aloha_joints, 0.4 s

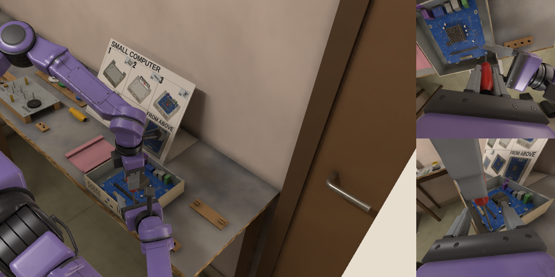R joints 14 73 129 125 137 17 -96, 413 -110 89, 39 87 -31, 91 -41 0, 68. L joints 112 -4 69 87 90 84 33, 410 -110 158, 1 1 -100, -42 -91 -1, 24. Torso joints 754. Base. Camera -56 -701 974, 60 45 -66, 65 -75 8
[1.960, -0.065, 1.198, 1.522, 1.577, 1.461, 0.583, 0.25, 0.241, 1.278, 2.254, 2.184, 2.392, 0.292, -1.670, 0.73, 0.754, 0.000, 0.000, 0.000]

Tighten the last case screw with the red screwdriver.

[1.952, -0.058, 1.199, 1.520, 1.580, 1.455, 0.510, 0.12, 0.243, 1.277, 2.254, 2.183, 2.392, 0.293, -1.669, 0.73, 0.754, 0.000, 0.000, 0.000]
